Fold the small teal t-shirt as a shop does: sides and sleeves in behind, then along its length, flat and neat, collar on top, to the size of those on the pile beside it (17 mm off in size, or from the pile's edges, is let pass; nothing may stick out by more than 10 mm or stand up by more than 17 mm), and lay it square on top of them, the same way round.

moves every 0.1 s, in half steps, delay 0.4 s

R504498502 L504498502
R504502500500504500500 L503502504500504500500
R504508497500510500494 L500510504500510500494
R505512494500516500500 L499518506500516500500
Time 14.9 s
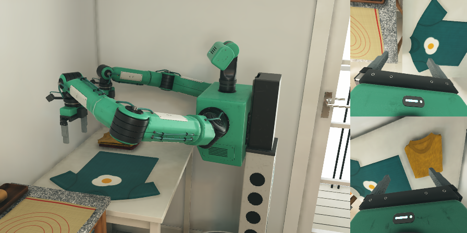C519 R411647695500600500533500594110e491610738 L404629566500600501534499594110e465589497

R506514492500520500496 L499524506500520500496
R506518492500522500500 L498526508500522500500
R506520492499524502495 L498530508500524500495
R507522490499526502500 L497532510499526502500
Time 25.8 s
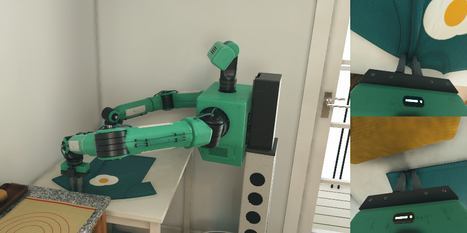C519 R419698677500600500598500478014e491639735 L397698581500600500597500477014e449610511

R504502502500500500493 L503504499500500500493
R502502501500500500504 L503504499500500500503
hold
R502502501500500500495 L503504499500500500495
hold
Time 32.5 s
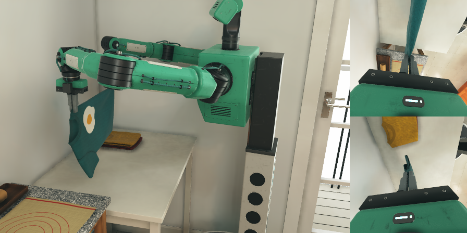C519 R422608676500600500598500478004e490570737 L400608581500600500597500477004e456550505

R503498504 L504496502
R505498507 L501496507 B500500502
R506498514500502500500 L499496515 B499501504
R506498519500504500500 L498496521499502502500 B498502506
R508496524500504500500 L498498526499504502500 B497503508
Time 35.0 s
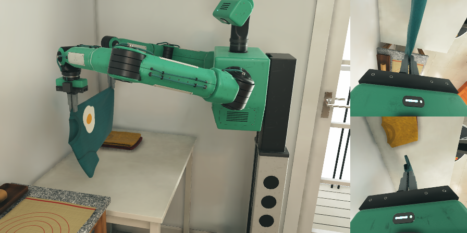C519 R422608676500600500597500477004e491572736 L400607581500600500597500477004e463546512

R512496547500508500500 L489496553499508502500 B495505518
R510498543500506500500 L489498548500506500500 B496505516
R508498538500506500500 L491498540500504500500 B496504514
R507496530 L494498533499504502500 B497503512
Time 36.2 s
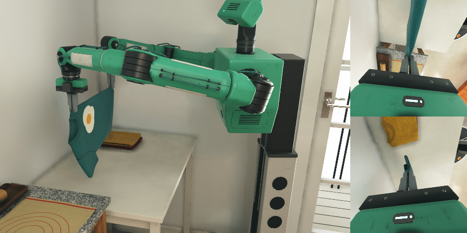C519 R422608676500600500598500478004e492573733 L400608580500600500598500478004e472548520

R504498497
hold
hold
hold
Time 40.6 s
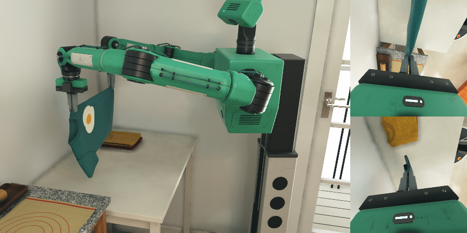C519 R422608676500600500598500478004e492573733 L400607580500600500598500478004e472548520

R497498489500486500500 L546498485500486500500
R496498491500484500500 L548500484500484500500e514490464
R494498486500482500500 L554500483500482500500e516486463
R493498483501482503500 L557498480500480500500e517486462
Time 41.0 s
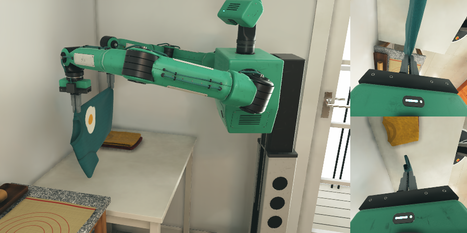C519 R421608675500600500599500484004e491573732 L405607579500600500599500484004e474547513

R493498478501480503500 L561498477500480500500e518488460
R490498475500478500500 L562498475501478498500e521488459
R489498472500478500500 L566500475501476498500
R488498467500478500500 L566500475500476500500
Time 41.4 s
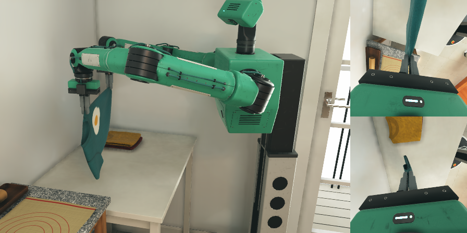C519 R419608673501600500600499496004e489573730 L415608576499600500600501496004e478543504

R488498462500476500500 L570500477500476500500
R487498460500474500500 L572500478501474498500e526488462
R485498454501472503500 L573498476501474498500e527486464
R485498450501472503500 L573498476500474500500e530486464
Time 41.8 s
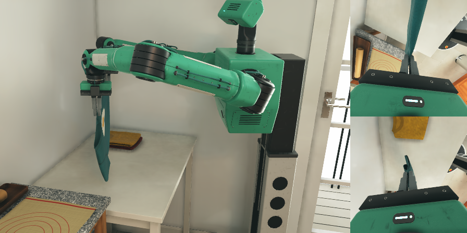C519 R417608668500600500599500511004e486573726 L428608571500600500599500512004e483540494

R485498445500472500500 L572500478500472500500
R484498443500472500500 L572500478500472500500
R484500438500472500500 L571498480500472500500
R484500434500472500500 L570498482501472498500
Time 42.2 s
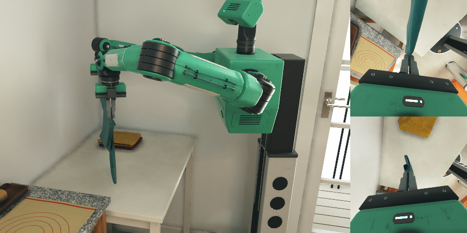C519 R413609660500600500595500530004e480572719 L443608566500600500595500530004e490537485

R486498430500472500500 L567498483501470498500e528486476
R485498427499472502500 L565500483498470499500e526484480
R486498426499472502500 L562500484498472499500
R486500426499472502500 L558500487500472500500
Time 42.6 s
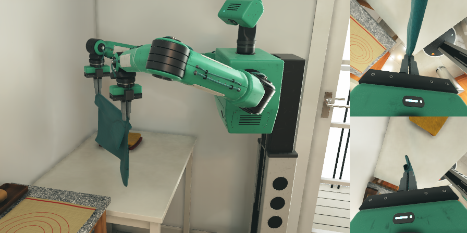C519 R410609649500600500588500547004e476572712 L455608562499600500589501546004e495536479

R488498422502472501500 L556498488500472500500
R488498422502472501500 L553498489500472500500
R491498421499472502500 L547500491501474498500
R491500421499474502500 L545500491500474500500e517492488
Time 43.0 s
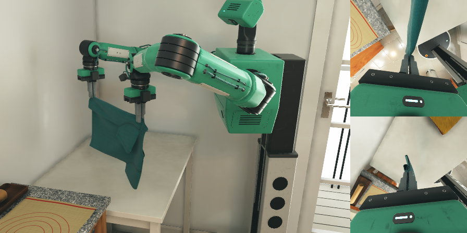C519 R406609632500600500575500566004e468571696 L470608558500600500575501566004e502533472

R492500424500476500500 L539498493500474500500e516490490
R493498425500476500500 L537498494500476500500e515494492
R494498428499476502500 L532498494501478498500e513498491
R495498430499478502500 L530500495500478500500
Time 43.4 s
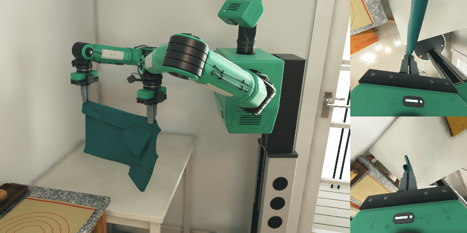C519 R403609617500600500562500578004e465570685 L479609556500600500563500578004e506532469

R495498435499480502500 L524498497500478500500
R496500437500480500500 L523498498500480500500
R499498441500482500500 L519498498500482500500
R500498444499484502500 L517500497500484500500
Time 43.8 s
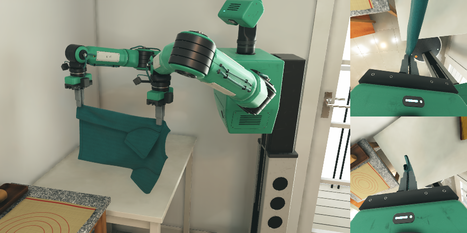C519 R400609599500600500546500589004e462568665 L487609554500600500546500589004e510530467

R498498452499484502500 L514500498500486500500
R498498456499486502500 L511498501500486500500
R498498461500488500500 L508498502500488500500
R498498468500490500500 L506498501500490500500
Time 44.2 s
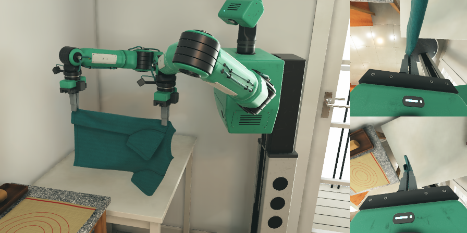C519 R399609585500600500533500594004e463567650 L491609553500600500533500594004e512530465

R502498483
hold
hold
R502498505 L502498505498498499500
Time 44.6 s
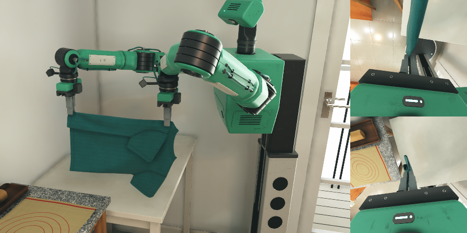C519 R398609576501600500524500597004e465565638 L493609552500600500524500597004e513529465

hold
hold
hold
hold
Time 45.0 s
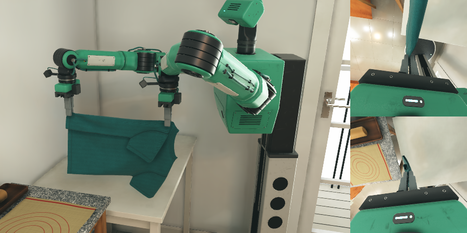C519 R397609574500600500523500597004e466565637 L493609552500600500523500597004e513529465

R504498505
R506498505 L504498502
hold
L504498502
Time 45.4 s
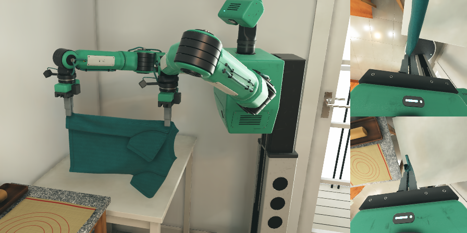C519 R397609574500600500523500597004e466565637 L493609552500600500522500598004e513529465

hold
hold
hold
hold
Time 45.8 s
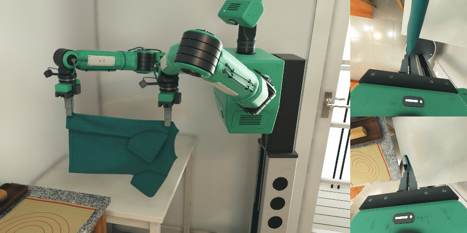C519 R398609574500600500523500597004e465565638 L493609552500600500522500598004e513529465

hold
hold
hold
hold
